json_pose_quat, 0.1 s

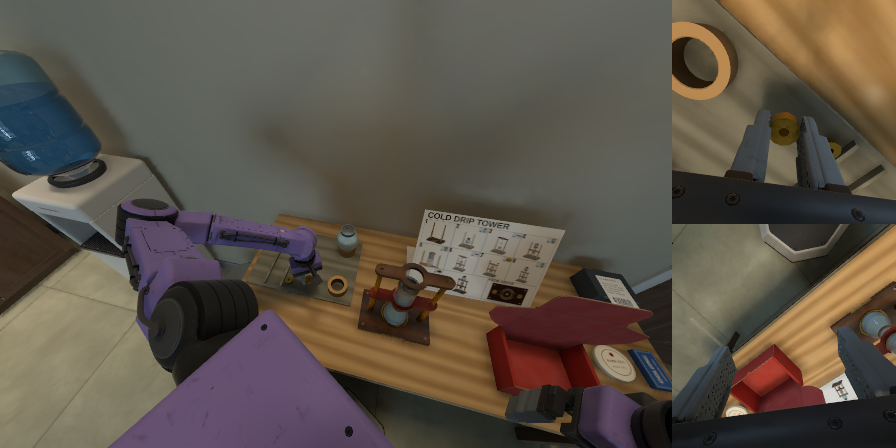R 280 -159 414, 0 0 -100, 0 100 0, 94. L 323 385 84, 1 -1 -100, -88 48 -1, 27. Base. Head 43 48. Camera 107 55 793, 49 46 -74, 68 -73 0
{"right": {"position": [0.280, -0.159, 0.414], "rotation": [0.000, 0.000, -1.000, 0.000], "gripper": 0.094}, "left": {"position": [0.323, 0.385, 0.084], "rotation": [0.002, -0.510, 0.860, -0.005], "gripper": 0.027}, "base": [0.000, 0.000, 0.000], "head": [0.751, 0.836]}

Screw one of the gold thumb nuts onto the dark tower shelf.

{"right": {"position": [0.281, -0.159, 0.414]}, "left": {"position": [0.346, 0.369, 0.145], "rotation": [0.002, -0.509, 0.861, -0.002], "gripper": 0.022}}
